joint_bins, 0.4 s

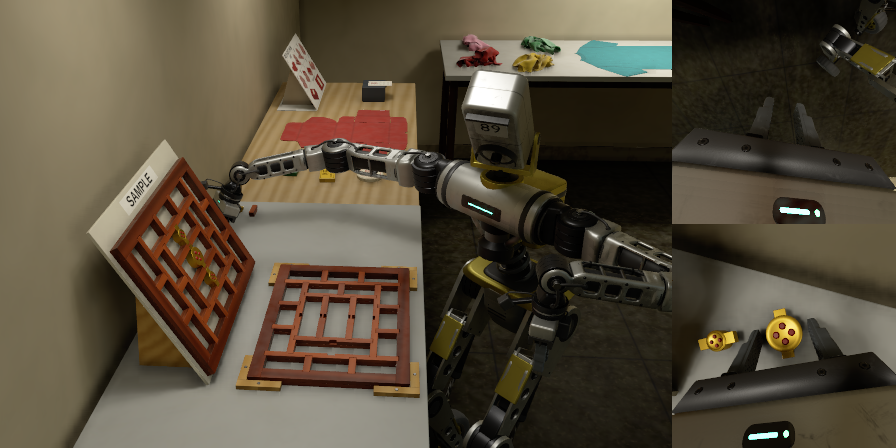R joints 78 78 -89 44 -73 52 -23, 453 -715 20, 48 -14 -87, -28 -96 0, 64. L joints 86 88 -76 135 97 -97 -19, 289 321 97, 0 0 -100, -92 -40 0, 29. Torso joints 350. Base. Camera 1312 917 1028, -56 -68 -48, -77 64 -2

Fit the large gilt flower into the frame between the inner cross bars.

128 128 128 129 128 127 129 55 128 128 128 128 128 128 128 67 128 128 128 128
